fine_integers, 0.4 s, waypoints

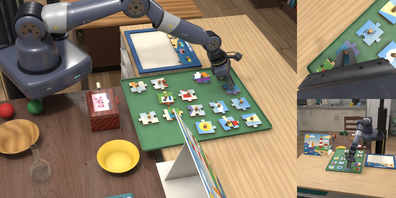R 531 595 29, 41 31 -86, 59 -81 0, 15. Base. Camera 1191 -486 1011, -55 51 -66, 66 75 3
53112,59454,2897,-27350,-8868,-7542,1525,0,0,0

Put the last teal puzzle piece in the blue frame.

53098,59507,3366,-27335,-8867,-7562,0,-1,-2,1
